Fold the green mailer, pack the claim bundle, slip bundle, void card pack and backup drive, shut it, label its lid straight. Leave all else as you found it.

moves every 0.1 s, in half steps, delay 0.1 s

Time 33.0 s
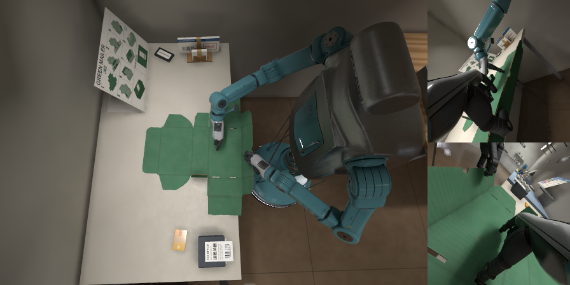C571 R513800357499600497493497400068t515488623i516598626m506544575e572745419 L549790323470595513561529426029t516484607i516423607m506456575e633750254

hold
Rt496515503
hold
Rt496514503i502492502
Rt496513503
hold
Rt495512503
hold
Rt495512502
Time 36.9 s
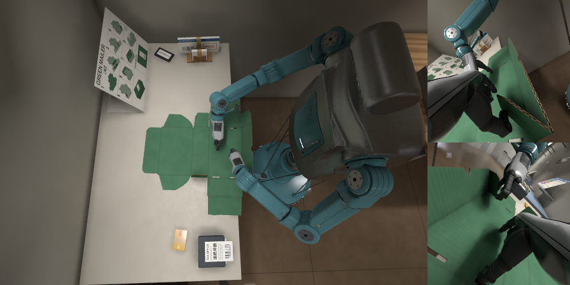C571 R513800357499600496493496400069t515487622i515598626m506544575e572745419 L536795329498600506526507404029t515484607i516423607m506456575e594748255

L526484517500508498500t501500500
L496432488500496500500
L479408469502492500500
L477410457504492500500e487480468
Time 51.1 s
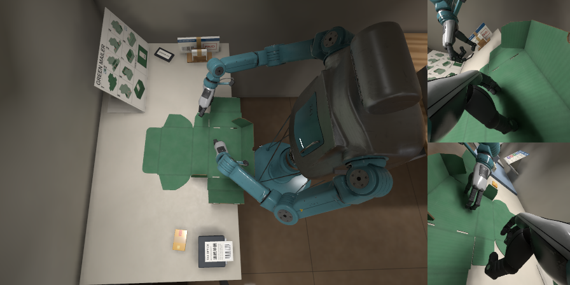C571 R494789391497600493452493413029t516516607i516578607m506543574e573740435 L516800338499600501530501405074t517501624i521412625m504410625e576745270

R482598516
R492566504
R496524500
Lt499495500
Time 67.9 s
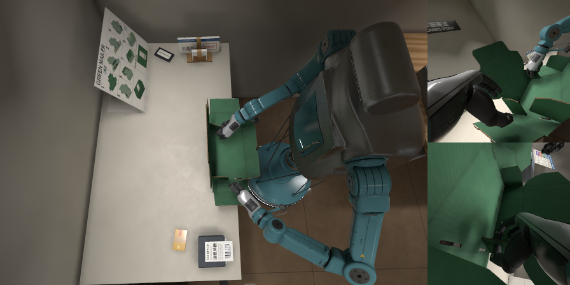C571 R513795367444578529453499412000t517534607i522548606m507548564e609758415 L534770285470581551569555454052t515487624i521420625m504419625e633732231

L524522415539470523500e571574610
L526524417539472523500e539560599
L524520427535476521500e516544578
L513512460522486515500e503524544
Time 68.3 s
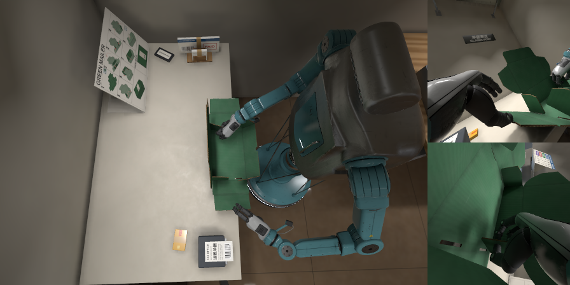C571 R513795367444578529453499412000t517534607i522548606m507548564e609758415 L538773267446557562565575488052t515487624i521420625m504419625e643745251

Le500510516
hold
L500500502
hold
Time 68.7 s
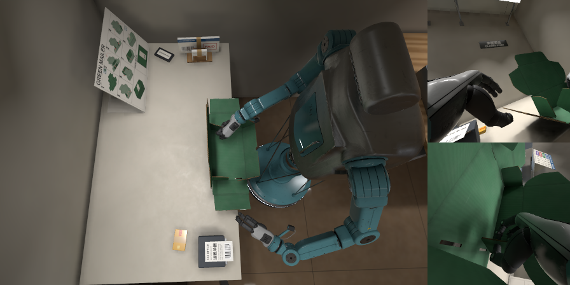C571 R513795367444578529453499412000t517534607i522548606m507548564e609758415 L539774263441551563562578495052t515487624i521420625m504419625e643746253

L502508502500498498500t500503500i500497500m500497500
Re494498508 L512534502502496498500t500509500i500491500m500491500
L524560503506494500500t500514500i500486500m500487500
Re490496516 L530570503506492500500t500517500i500484500m500484500
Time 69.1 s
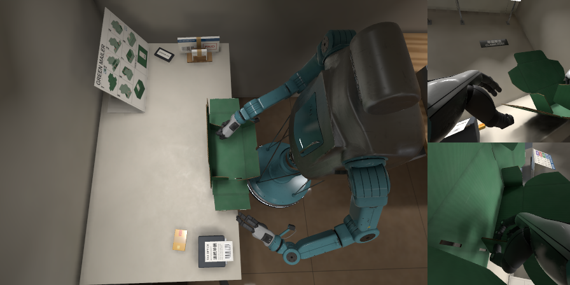C571 R513795367444578529453499412000t517534607i522548606m507548564e609758416 L542782264439549562562578499074t515497625i521408626m504409626e643748256

L530572503506490500500t500513500i500491500m500488500
L528572505506490500500i500494500
L526564513504492500500
L517528532502496498500
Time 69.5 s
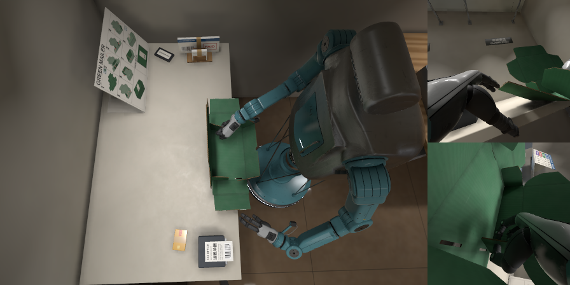C571 R513795367444578529453499412000t517534607i522548606m507548564e608758417 L548796266435547560562579506093t515508624i521399626m504399626e641752264

L509490554502498498500e535496529
L502460562e547488527
L498448562e547486527
L498454566e539488531
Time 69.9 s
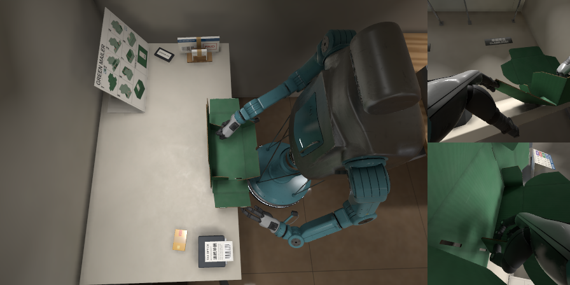C571 R513795367444578529453499412000t517534607i522548606m507548564e608758417 L549787279435547559562578507093t515508624i521399626m504399626e649750271

L502470574e529492537
R498510502 L506486580e523494545
L508498582e517496548
R498516502 L508504580e513498546
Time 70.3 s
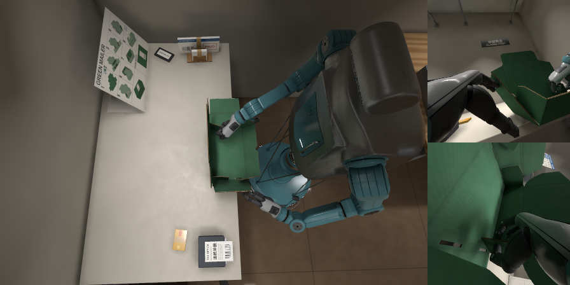C571 R513795367444578529453499412000t517534607i522548606m507548564e608758417 L550785294434547559562578507093t515508624i521399626m504399626e654749280

R498522502 L508504572i500500499
R498524502 L504504560
R500524502 L501506548
R500524502 L499504528
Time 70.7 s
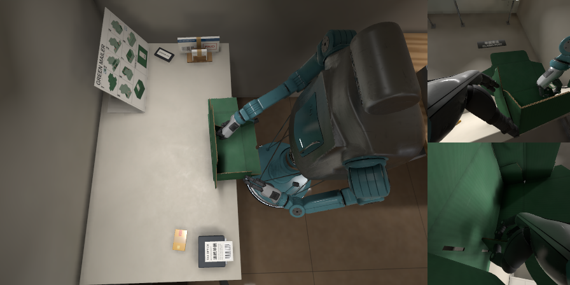C571 R513797367444578528453498412000t517534606i522548606m506548564e608758417 L551786307434546559562578508094t515508624i520397624m504399626e656748288

Rt501510495m500498500 L498502510
Li502503501
hold
L498502506t500497500i502508501m500503500
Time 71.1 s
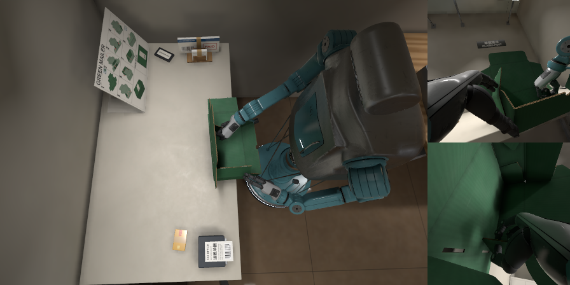C571 R513797367444578528453499412000t515534606i522548606m506548564e607758417 L551786308434546560562578508094t515508624i520398624m504399626e656748289

L502502512504498500500t500492500i501508501m500508500e504498504
L506502518510496500500t500490500i501508501m500509500e506496510
L502500518510496500500t500502500i501508501m500505500e502498510
L492498516506496500500t501500500i501504501m500499500e498500504
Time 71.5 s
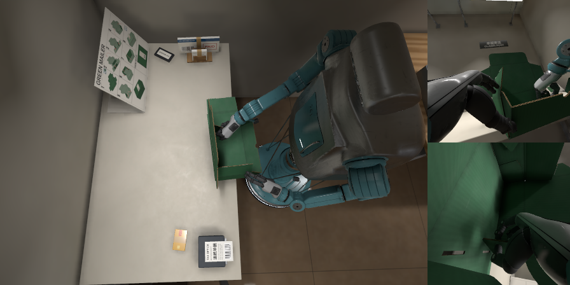C571 R513797367444578528453499412000t515535606i522548606m506548564e607758417 L552785311432542560561578514081t514501625i520403625m504408626e657748291

L484496510t501488501i501510502m500502500e494504492
L476496505498500498500t501473500i500517501m500507499e490506484
L472498503494500498500t502467498i500522500m500510499e487508480
L472504505492502498500t502475498i500517500e484510482
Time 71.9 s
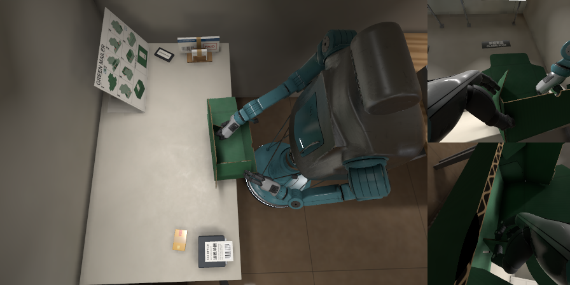C571 R513797367444578528453499412000t514535606i522548606m506548564e607758417 L549784312431542559561578515056t515484625i520413626m504413625e655748289

L472508505490502498500t501484496i500517498m500510499e482510488
R502520502 L472512507490500498500t500495498m500509500e484510494
L480516513490500498500t499503499i500509499m500505500
L486522518490500496500t499507501i501504500m500502501
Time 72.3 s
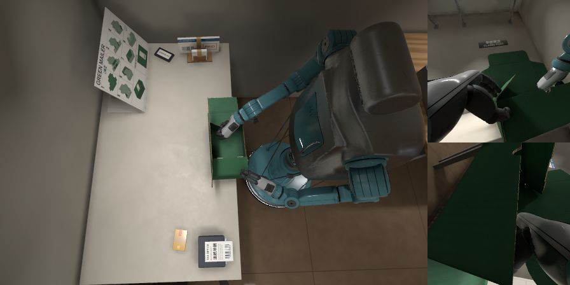C571 R512797367444578528453499412000t514535606i522548606m506548564e607758417 L545785313431546556561579510042t517476623i520420625m504419624e653750287

L490528518490500496500
L494530514490506496500t498506501i500501500
L500524502486524494500t499504500m500506500
L506516490484540490500t499504500i500501500
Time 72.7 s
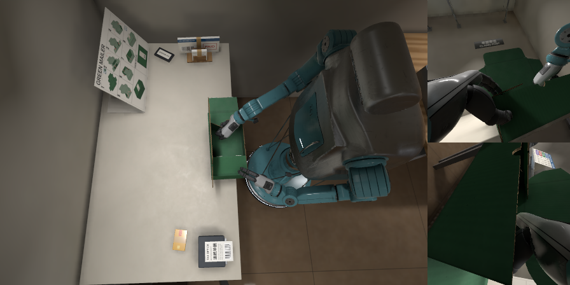C571 R512797368444578528453499412000t514535606i522548606m506548564e607758417 L544787314435549557561579501054t516483624i521418625m504411626e651751284

L506512484482546488500t499507500i500498500m500506499
L504510484480548489500t499512500i501493500m501502499
L502510486482538492500t500511500i500492500m501503500
Li500494500
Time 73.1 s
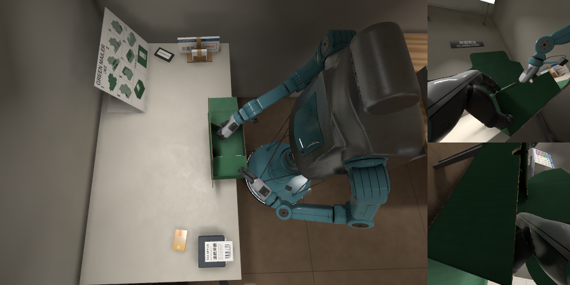C571 R512797367444578528453499412000t514535606i522548606m506548564e607758417 L546788311457560567560575472074t515495624i521408625m504404625e643750262

Lm501508500
hold
R498500500500500500500 L498500500500500500500i500502500m501511500
Li500503500m501512500
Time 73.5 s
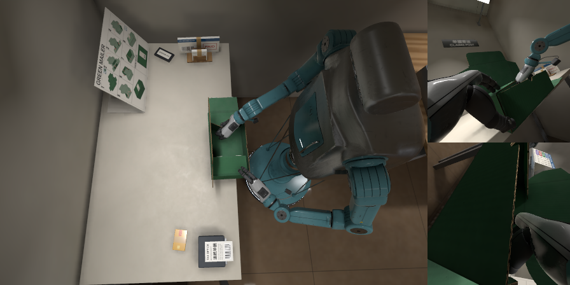C571 R513797368445578529453499412000t514535606i523548607m506548565e607758417 L546788311457560568560575472076t515497624i521407625m504405625e643750261

Lm500512500
Rm500498499
Lm500511500
R500506500 L496506494492512498500m500511500
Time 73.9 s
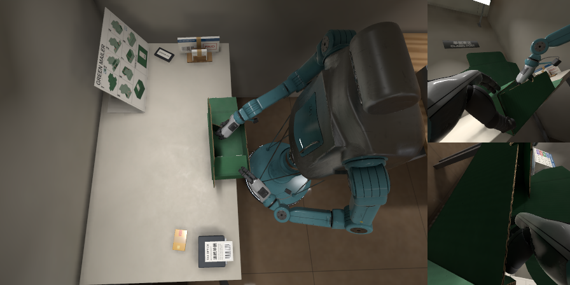C571 R512797367444578529453499412000t514535606i523548607m506548565e607758417 L546787311457560568559575471073t515497624i521409625m505407625e643750261

R504516500 L486506484476542495500m500512500
R506522500e502498510 L479506475464562493500
L473506473462558495500
L469504477466546499500m499509500
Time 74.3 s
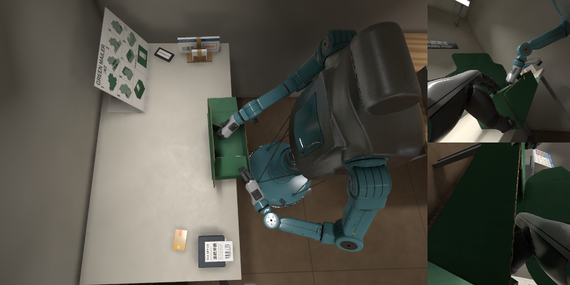C571 R512797368444578529453498412000t514535606i522548606m506548565e607757418 L543787307483575564541564435072t515497624i521409625m506410625e625745244

R506520500 L460502481468540503500
L450500483468538507500
L446500485468538507500m497508501
L454500485472530505500
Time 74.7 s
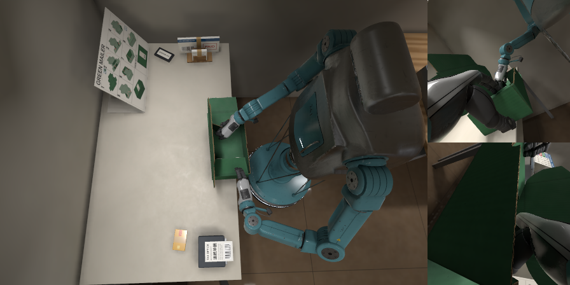C571 R512797367444578529453498412000t513535606i522548606m506548565e607758418 L535786305494585552518552417072t515497624i521409625m505410625e605742240

L474502489482516504500
Lm498509500
L494506494
hold
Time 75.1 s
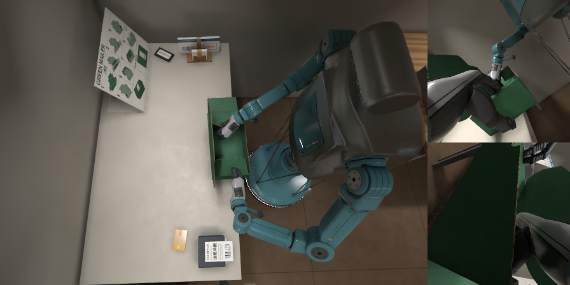C571 R512797368444578528453498412000t513535606i522548606m506548565e607758418 L532786304496588547510547412072t515497624i521409625m504410626e599740240

L492506498t500495500i500505500m500503499
L482506508494498498500t500494500i500506500m500500499
L474504515492498500500t500494500i500501500
L471502521492500500500t500495500m500499500
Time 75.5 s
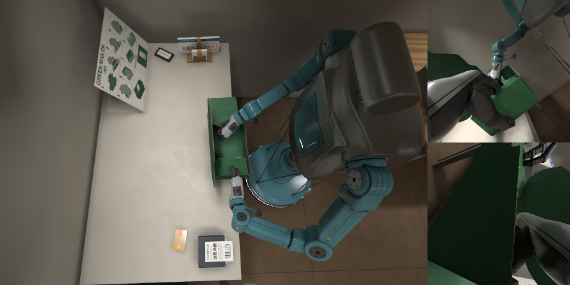C571 R512797367444578528453498412000t513535606i522548606m506548565e607758418 L529786306495590544510545411066t515491624i521411625m504409625e597741241

L475508521490500500500t500495500
L483522520484500500500t500495500i500506500m500502500
L492534516478498497500t500495500i500507500m500503500
L494540518474498497500t500497500
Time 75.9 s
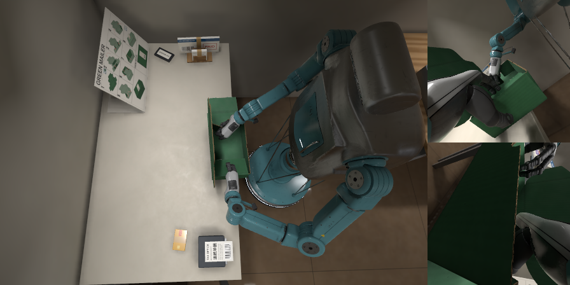C571 R512797367444578529453498412000t513535606i522548606m506548565e607758418 L526790310497594533511534406058t516485624i521414625m504411625e592741244

L491540522470500497500
L491538526470500495500t500496500i500507500m500504500
L491530522476498497500m500504500e472496515
L496516510486498500500t500496500i500506500m500504500
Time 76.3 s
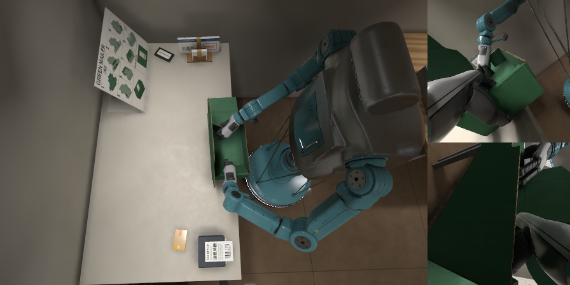C571 R512797367444578529453498412000t513535606i522548606m506548565e607758418 L525797314499599516511516402054t516485624i521418625m504414625e586741248

L498506504t500493499m500503500
Lt500490499i499504500m500503500
Li499504500m500503500
Lt500489499i500504500m500503500
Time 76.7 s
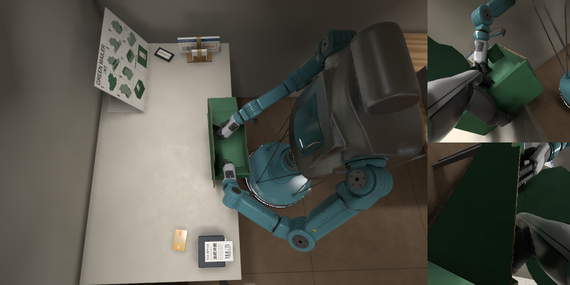C571 R512797367444578529453498412000t513535606i522548606m506548565e607758418 L525798314498599514512514402049t516484624i521422625m504418625e585740248

Lt500487498i500505500
L500504500t500485498i500506500m500503500
L500504500t501484497i500506499
L500504498t501484497i500506499m500502499
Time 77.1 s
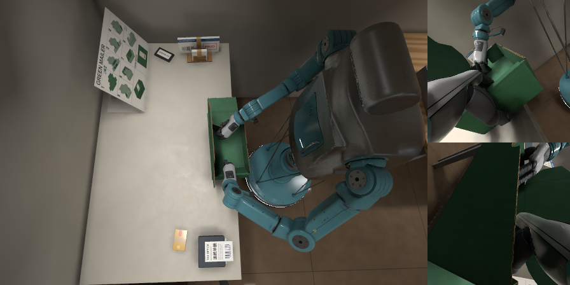C571 R512797367444578529453498412000t513535606i522548606m506548565e607758418 L525798313498599514512514402043t515481624i521424625m504421625e586740248

L500502498i500506499m500502499
L500502498t501483497i499508499m500504499
L500502498t501483497i499509499m500504500
L500500498t501483497i500510499m500505500
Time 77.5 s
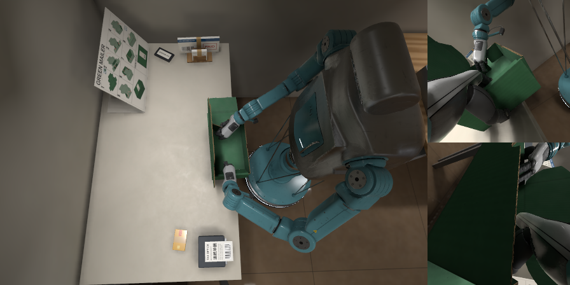C571 R512797367444578529453498412000t513535606i522548606m506548565e607758418 L525798311498599513512514402031t516474623i521430625m504426624e586740247

L500500500t501482496i500509498m500505500
L500500500t501482495i500509498m500505499
L500500500t501481494i500509497m500505499
L500500498504502500500t501481494i500510497m500504499
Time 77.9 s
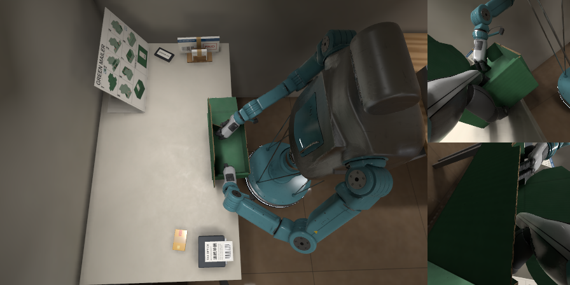C571 R512797367444578529453498412000t513535606i522548606m506548565e607758418 L525799311498599514512514402023t516470623i521433624m504431623e586740247

L500500496508502500500t501480494i500512497m500504500
L500500494510500500500t501480494i499513497
L500500494510500500500t501479493i499515496m500506499
L500502492508500500500t501479493i499518495m500508498
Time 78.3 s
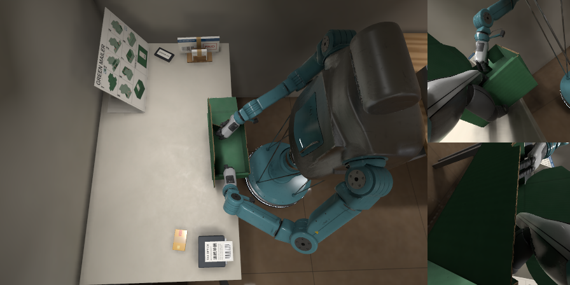C571 R512797367444578528453498412000t513535606i522548606m506548565e607758418 L526799310498598520511520403019t516466623i521433625m504431624e588740246

L500502494508500500500t502479492i499519494m500509497
L498500496508500502500t502478492i499519494m500509497
hold
L498500498502500500500
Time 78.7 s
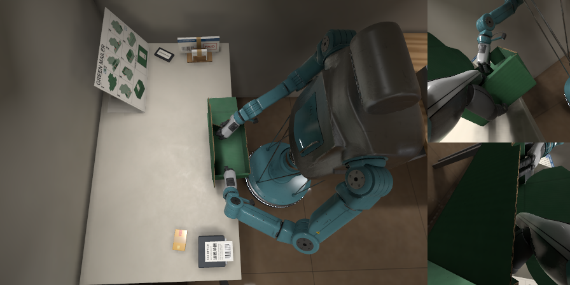C571 R512797367444578528453498412000t513535606i522548606m506548565e607758418 L526799309497597524511524404014t516464623i520436625m504434624e589741246

hold
Li500518493m501508497
hold
hold
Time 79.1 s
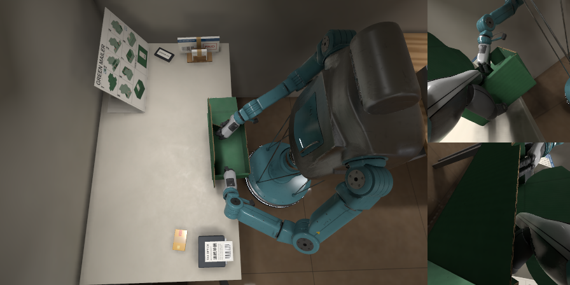C571 R512797367444578528453498412000t513535606i522548606m506548565e607758418 L526799309497597524511524404013t516463623i521436625m504435624e589741246

hold
L500498500
hold
Lt501478491i500518494m500508497
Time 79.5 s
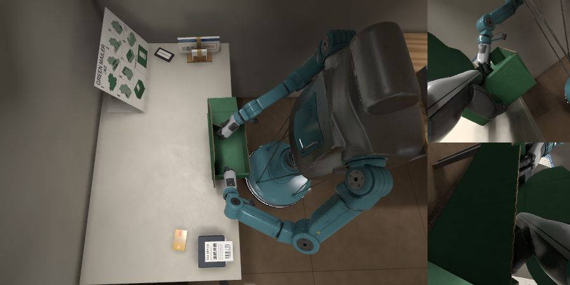C571 R512797367444578528453498412000t513535606i522548606m506548565e607758418 L526799308497597524511524404007t516462622i521441623m505439623e589741246

Li500514495m500505499
hold
L500500504502500500500t501478491i499514495m500504499
L500500502508500500500
L500498500514500500500
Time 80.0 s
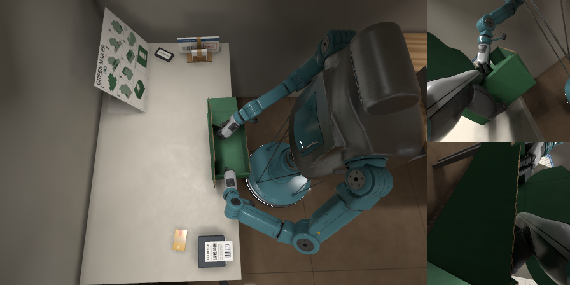C571 R512797367444578529453498412000t513535606i522548606m506548565e607758418 L526799309497597525511525404006t516462623i522441624m505439623e589741246

L500500500512500500500
hold
L500500500504502502500t502476490
hold
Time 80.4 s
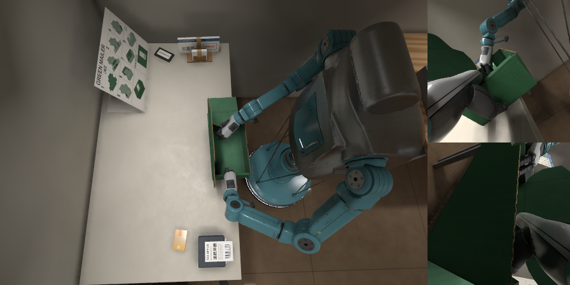C571 R512797367444578528453498412000t513535606i522548606m506548565e607758418 L526798309497596529511529405006t516463623i522442624m505440623e590742246

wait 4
L502500502
hold
hold
L504496498522500501500
